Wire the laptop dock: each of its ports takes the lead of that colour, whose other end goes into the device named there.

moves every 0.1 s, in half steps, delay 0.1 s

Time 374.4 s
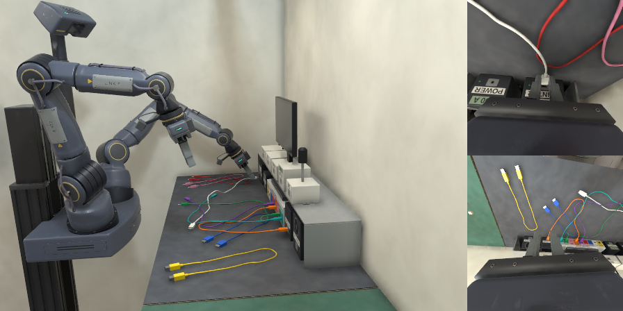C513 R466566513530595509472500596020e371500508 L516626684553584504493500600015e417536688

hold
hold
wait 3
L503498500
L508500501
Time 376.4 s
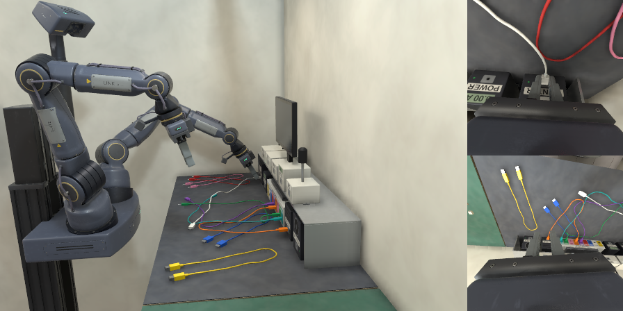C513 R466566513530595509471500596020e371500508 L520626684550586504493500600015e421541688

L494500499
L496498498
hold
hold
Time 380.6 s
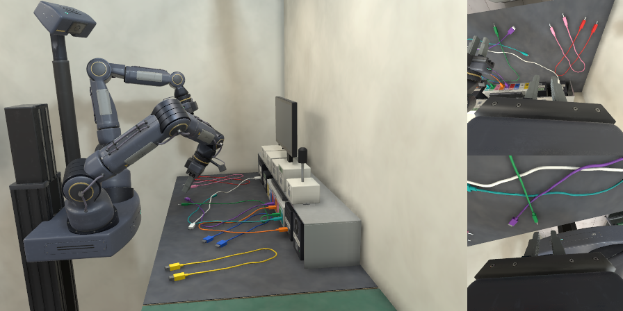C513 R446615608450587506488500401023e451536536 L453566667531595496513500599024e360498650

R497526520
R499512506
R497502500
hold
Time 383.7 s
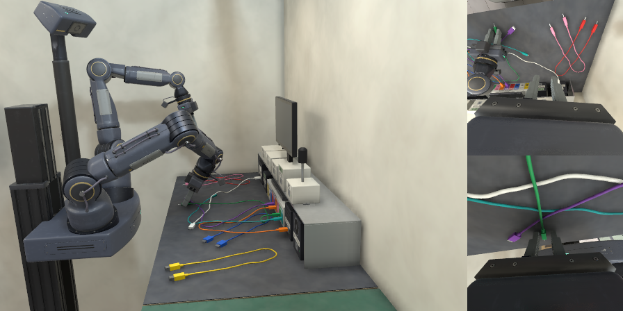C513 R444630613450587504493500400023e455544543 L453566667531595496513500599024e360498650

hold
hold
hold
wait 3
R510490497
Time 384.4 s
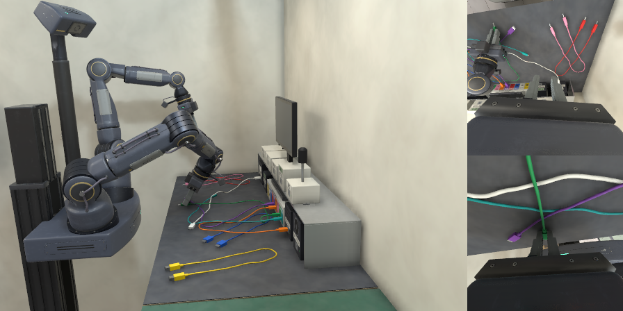C513 R444630613450587504493500400009e455544543 L453566667531595496513500599024e360498650

R524478495
R534466493
R539460492
R533452491
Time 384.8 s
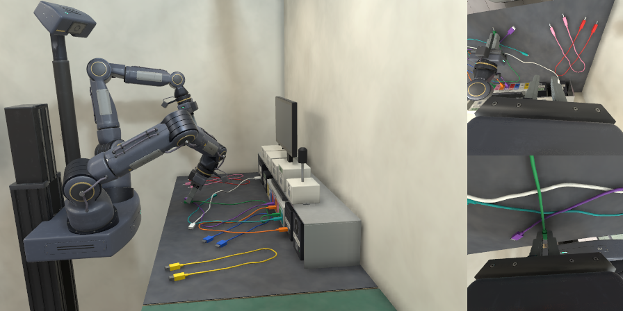C513 R449626612450587504493500400009e454544542 L453566667531595496513500599024e360498650

R525444487500502500500
R526434474500516500500
R534428459500534500500
R540432445500544503500
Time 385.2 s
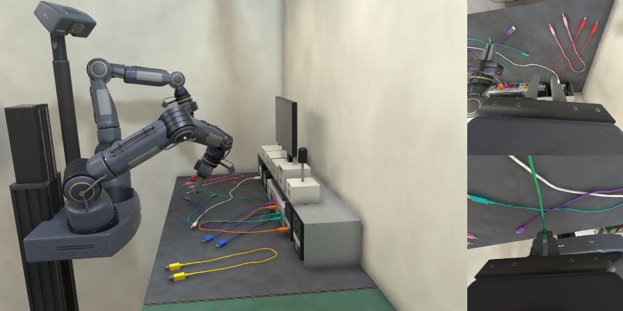C513 R455615610451587506489500401009e453540539 L453566667531595496513500599024e360498650

R541442440500548503500
R539454438501550502500
R539460433500552500500
R536470433500552500500
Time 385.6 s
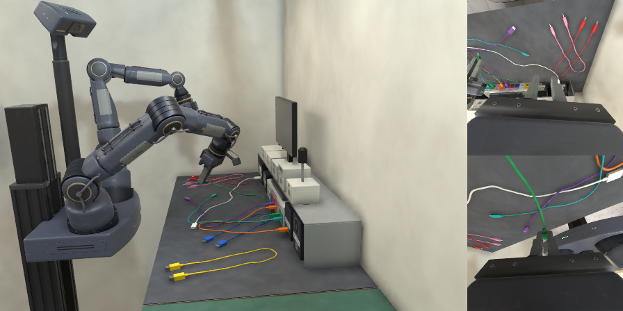C513 R463604599453586520460500408009e447531523 L453566667531595496513500599024e360498650

R535476431501554502500
R532482431501554502500
R531486429501556502500
R529490430500556500500
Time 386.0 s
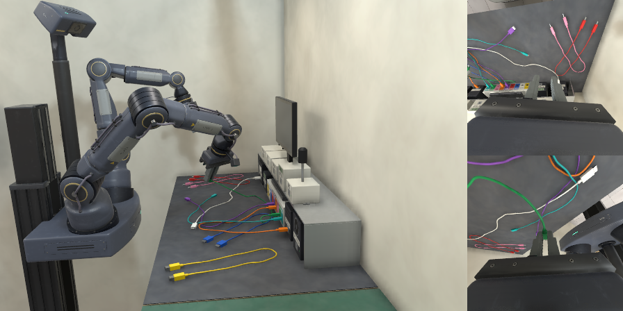C513 R472598584466586539425500434009e437524509 L453566667531595496513500599024e360498650

R526492430500556500500
R526494430500556500500
R527496427502556499500
R527498427502556499500
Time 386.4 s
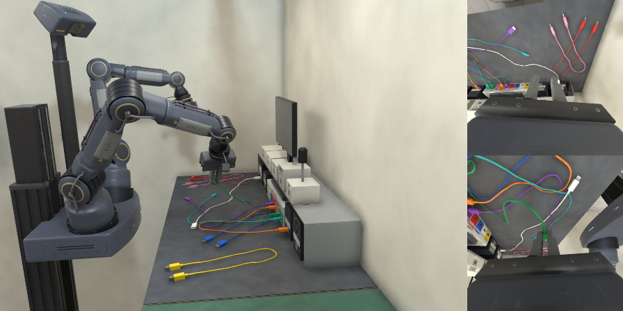C513 R478596569484585550405500470009e425518500 L453566667531595496513500599024e360498650

R525500428501556502500
R528502429501556502500
R530506428500556500500
R533508425500558497500
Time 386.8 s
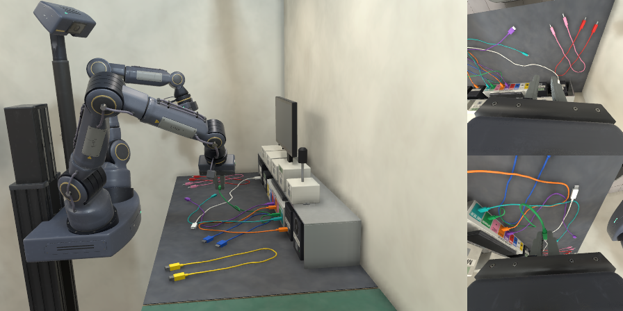C513 R483596556502585553400499505009e415513496 L453566667531595496513500599024e360498650

R534508427502558499500
R538510429502556499500
R544512430500556500500
R546516430499556498500
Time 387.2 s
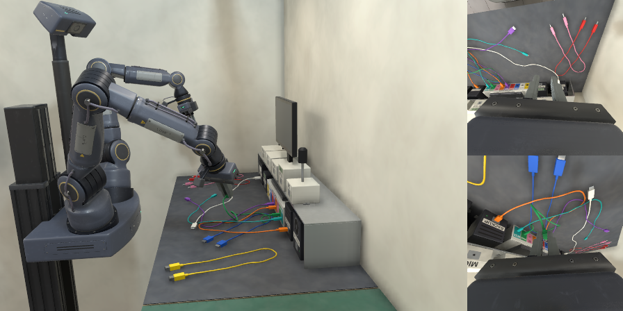C513 R491598538527584547413500549009e409511495 L453566667531595496513500599024e360498650

R550520433499556498500
R554524435500554497500
R558526437500554497500
R562530439500554497500
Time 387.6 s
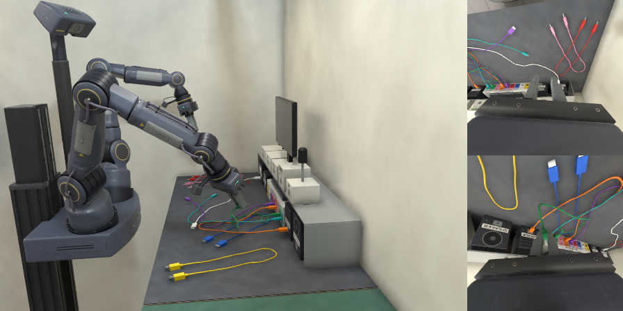C513 R502603524543584533439500579009e411511496 L453566667531595496513500599024e360498650

R564534442499552498500
R566542444500550500500
R564546445499548498500
R557552452499538498500
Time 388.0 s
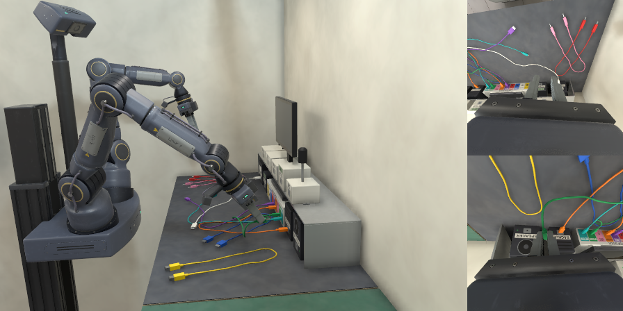C513 R516610512553583515473500596009e421515501 L453566667531595496513500599024e360498650

R546554465499526498500
R534554476500516500500
R519544489
R509524496
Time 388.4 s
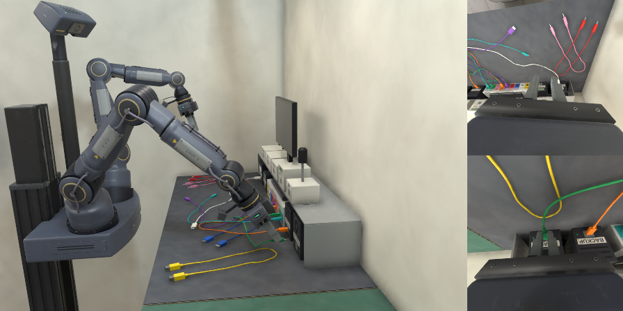C513 R526622504555583504494500600009e434522505 L454566667531595496513500599024e360498650

R504508499
hold
R500498500
hold
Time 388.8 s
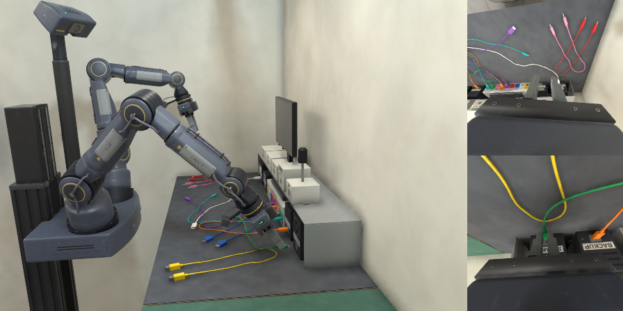C513 R528625503556583503494500600009e436525505 L453566667531595496513500599024e360498650

hold
R498498501
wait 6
R498498501
hold
hold
R498498501
hold
hold
R503500500500500497500
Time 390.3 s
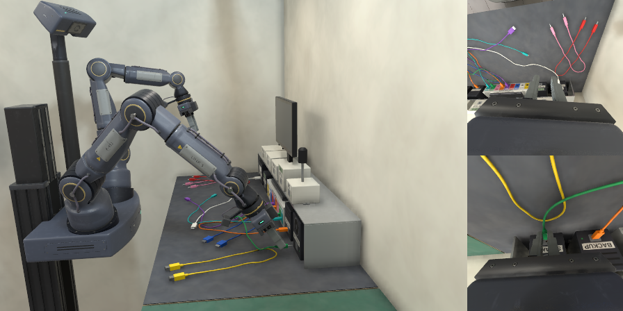C513 R528625504555583503494500600009e436525505 L453566667531595496513500599024e360498650

R507502503
R511502502499500498500
R514498502
R514498502
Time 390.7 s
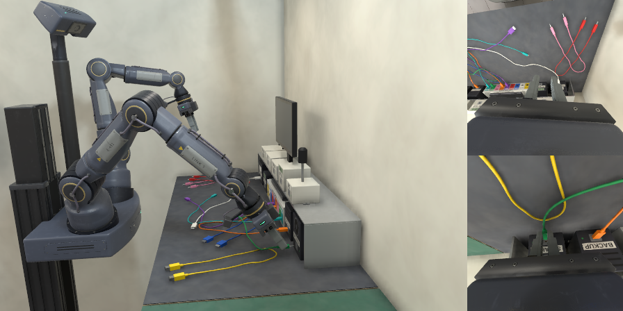C513 R530626504556583504494500600009e437526505 L453566667531595496513500599024e360498650

R514498502
R514498502
R517498503
R521498502
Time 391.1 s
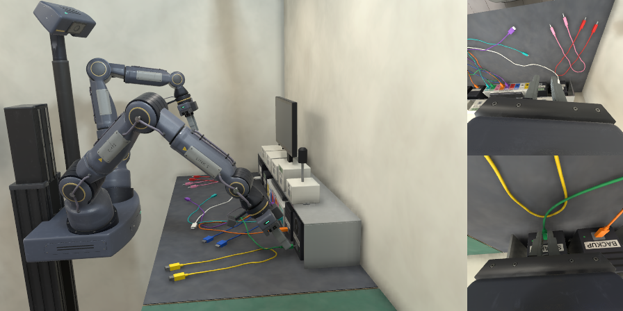C513 R532626504556583503494501600009e439527506 L453566667531595496513500599024e360498650

R520498503
hold
R517498503
hold
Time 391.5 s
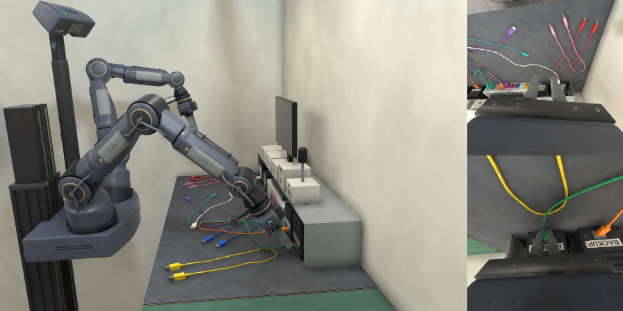C513 R534626504555584503494500600009e440528507 L453566667531595496513500599024e360498650

R514498502
R514498502
R518498502
R521498502
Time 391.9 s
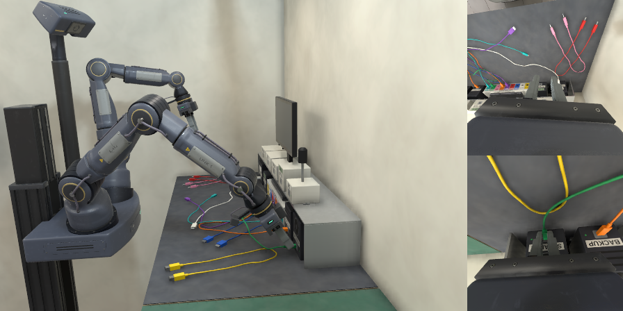C513 R534626504555584503494501600009e440529507 L453566667531595496513500599024e360498650

R520498503
hold
hold
R508498501
R498498501
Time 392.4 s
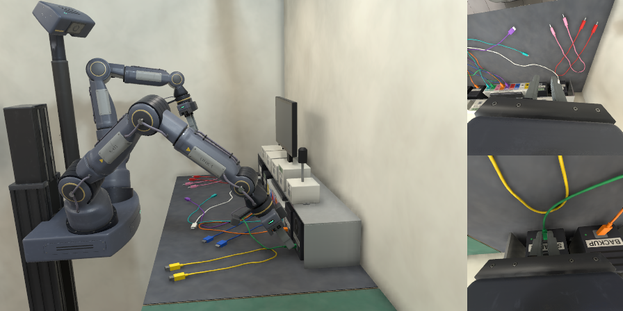C513 R535626504554584503494500600009e441529507 L453566667531595496513500599024e360498650

R496498501
hold
hold
R497498502502500499510
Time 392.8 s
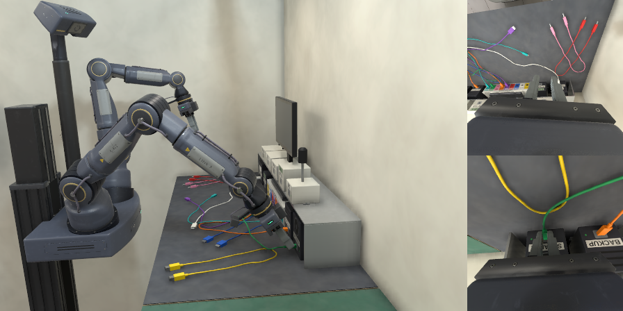C513 R535626504556583503494501600009e440528507 L454566667530595496513500599024e360498650

R497498502502500499509
hold
hold
hold
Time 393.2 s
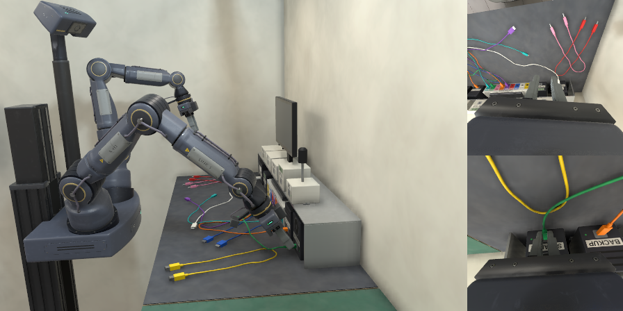C513 R535626504557582503494500600010e440528506 L454566667531595496513500599024e360498650

hold
R497494500
R487478499
R472458502500502500500
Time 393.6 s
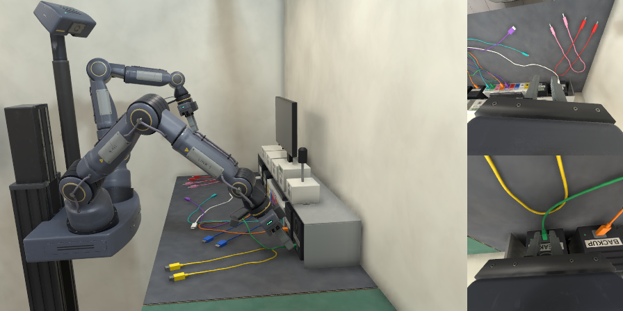C513 R534625504557582503494500600018e440528506 L453566667531595496513500599024e360498650

R449442511498514501500
R432442521498530501500
R420460529500542503500
R417480532501548502511
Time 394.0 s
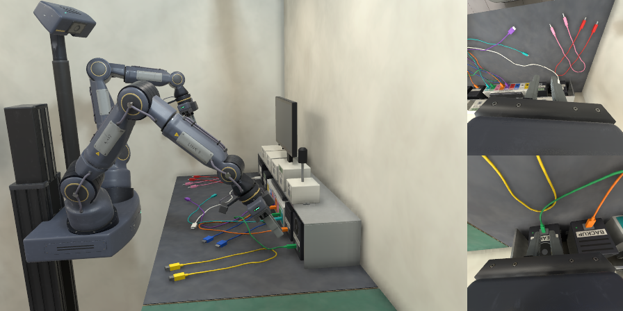C513 R525616506556583497504501600018e432517514 L453566667531595496513500599024e360498650

R419492538501552502500
R421498541500554503500
R428500544500556503500
R430500547500558503500
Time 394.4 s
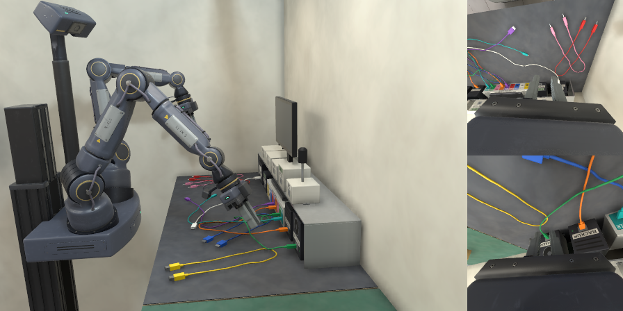C513 R510613513552583482534500594018e424510541 L453566667530595496513500599024e360498650

R434500549501558502500
R438500551501556502500
R439500555501556502500
R441500559501556502500
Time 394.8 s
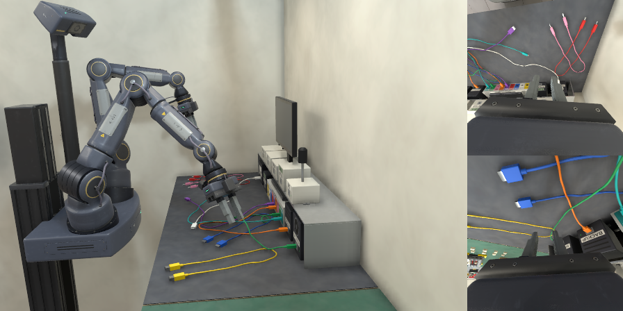C513 R495613524537585462572500569029e417515571 L453566667531595496513500599024e360498650

R441502559501556502500
R438504558501556502500
R437502559503554500500
R433502562503554500500
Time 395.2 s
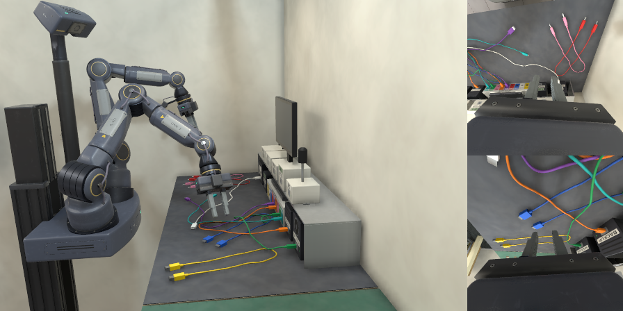C513 R483614537519585451594500535029e408525590 L453566667531595496513500599024e360498650

R430502564503552500500e462536544
R427504564503548500500e461532538
R432512556503540500500e464524528
R442520546503530500500e471520521
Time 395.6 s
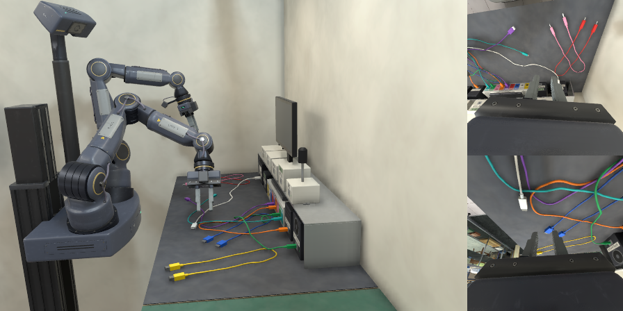C513 R468614551500586449600499499029e399533600 L453566667531595496513500599024e360498650

R459530532503518500500
R477532516
R489522505501502502500
hold
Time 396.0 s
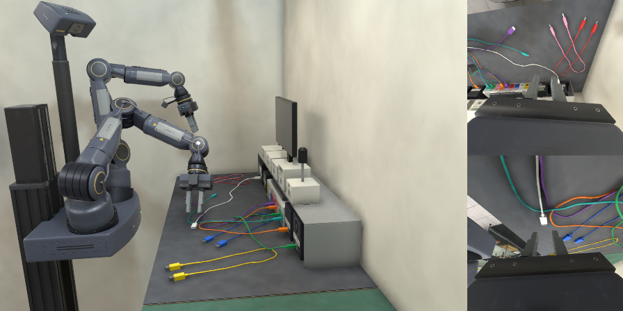C513 R459620558492586450599499484029e395537603 L453566667531595496513500599024e360498650

L498498497
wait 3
R499500498
hold
R499502496
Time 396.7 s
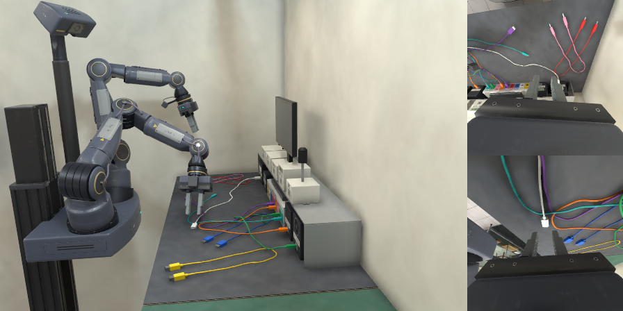C513 R459621558492587451599500484029e395537603 L453566667531595496513500599024e360498650

hold
hold
hold
R497512495500498500497
R495526493500496500500
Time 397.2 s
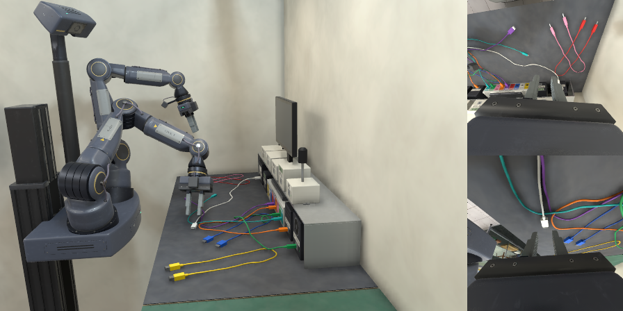C513 R459621558492587451599500484029e395537603 L453566667531595496513500599024e360498650

R495532493
R497526495
R498520497
R498514497
